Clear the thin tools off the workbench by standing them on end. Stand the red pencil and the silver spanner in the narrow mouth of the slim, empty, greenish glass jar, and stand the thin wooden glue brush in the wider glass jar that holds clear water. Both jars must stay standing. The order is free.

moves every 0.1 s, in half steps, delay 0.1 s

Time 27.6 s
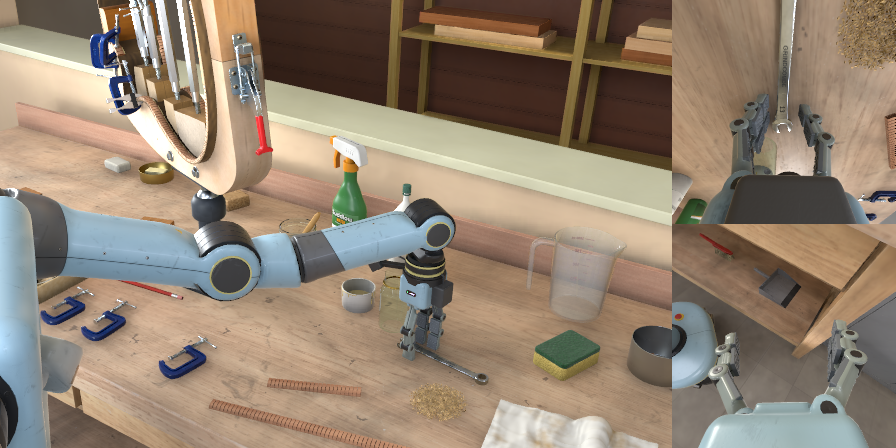C526 R541714365509558581599484500104e459669302 L543682509500600500434500425040e467629486

hold
hold
L501510504
hold
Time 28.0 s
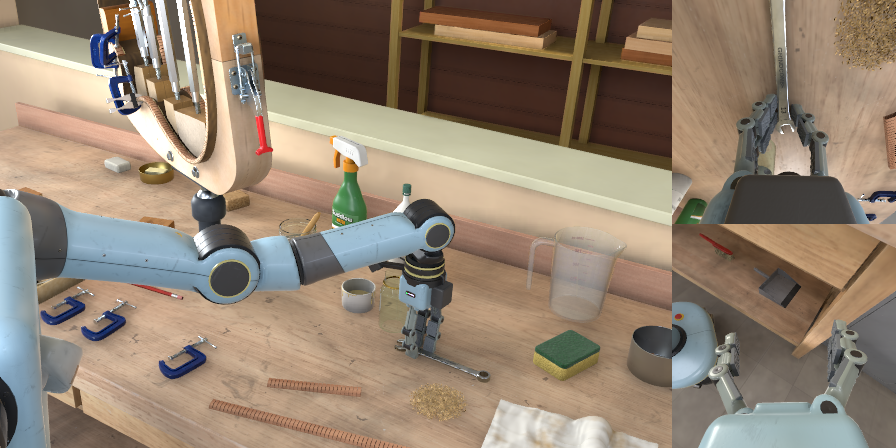C526 R541714365509557581599484500104e459669302 L543682509500600500434500425019e467630485

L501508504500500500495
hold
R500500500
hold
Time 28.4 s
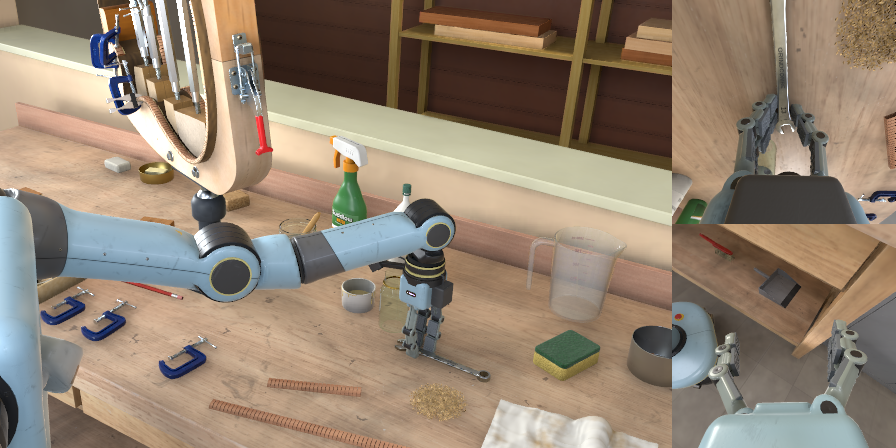C526 R541714365509557581599484500104e459669302 L543682509500600500434500425019e467629486

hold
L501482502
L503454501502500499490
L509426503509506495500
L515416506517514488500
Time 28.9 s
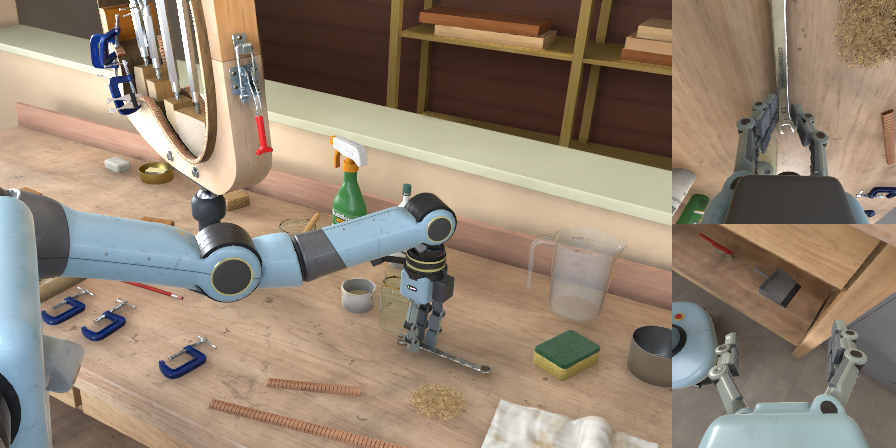C526 R541714366509558581599484500104e459669301 L543678509501600500434501425020e467629486

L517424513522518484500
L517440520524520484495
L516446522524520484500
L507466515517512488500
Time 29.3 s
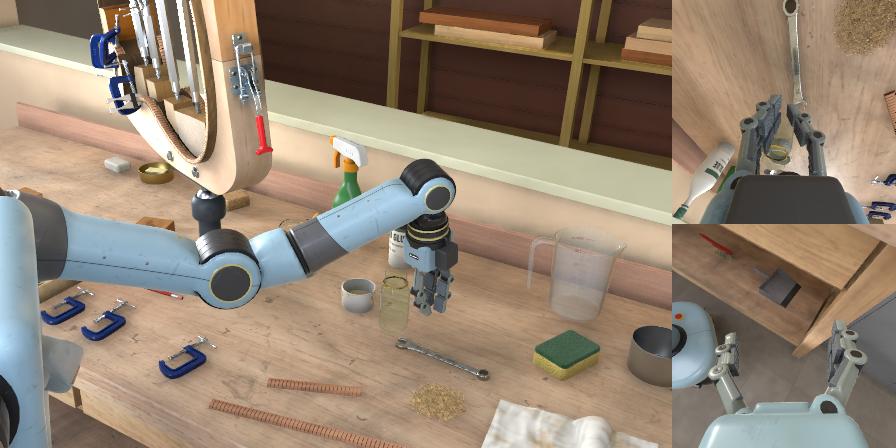C526 R541714365509558581599484500104e459669301 L547662512512598515427519435009e467631483

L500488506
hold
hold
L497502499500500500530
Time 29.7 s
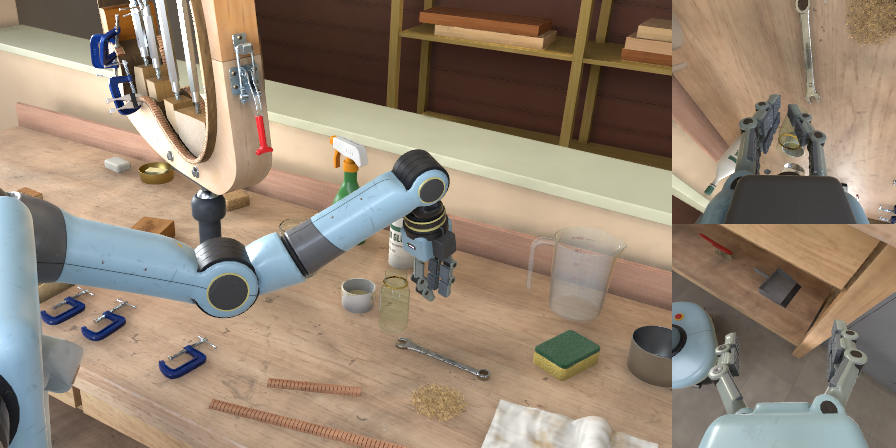C526 R541714365509558581599484500104e459669301 L548658514519596521425528440011e467633482

L495512497497496503500
L492528496491490505500
L491538497488486508500
L490542495486486509500
